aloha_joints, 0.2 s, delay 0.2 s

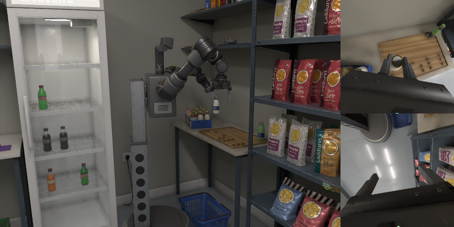R joints 148 40 -125 128 -69 37 -115, 399 -289 1203, -1 0 -100, 96 28 -1, 110. L joints 115 69 -110 108 -57 -8 -64, 592 441 1115, 61 -13 -78, -21 -98 0, 29. Torso joints 787. Base. Camera -184 -2096 1499, 14 97 -20, 99 -15 -2
[2.013, 1.207, -1.915, 1.890, -0.990, -0.137, -1.114, 0.26, 2.583, 0.704, -2.183, 2.237, -1.205, 0.648, -2.007, 1.00, 0.787, 0.000, 0.000, 0.000]

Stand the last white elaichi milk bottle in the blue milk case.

[2.132, 1.514, -1.832, 1.942, -1.207, -0.083, -1.243, 0.17, 2.584, 0.705, -2.184, 2.238, -1.205, 0.646, -2.007, 1.00, 0.787, 0.000, 0.000, 0.000]
